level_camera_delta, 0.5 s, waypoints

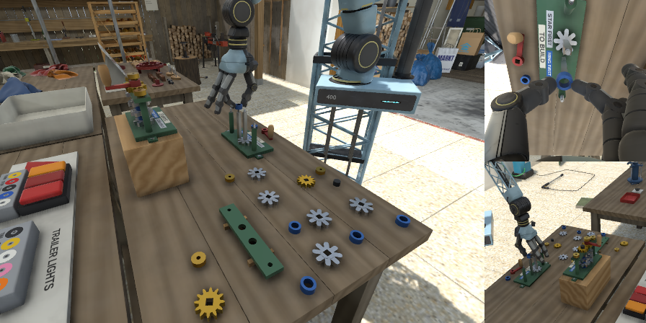R -22 278 872, -3 100 -1, -86 -3 -51, 22, tips 0 -26 176, 30 95 177, 0 20 176, -30 104 173. Base. Camera 436, -1 52 85, 100 2 0

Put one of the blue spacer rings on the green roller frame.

R499563500500500500485t500505499i500500500m500492497r500504497 B500500500
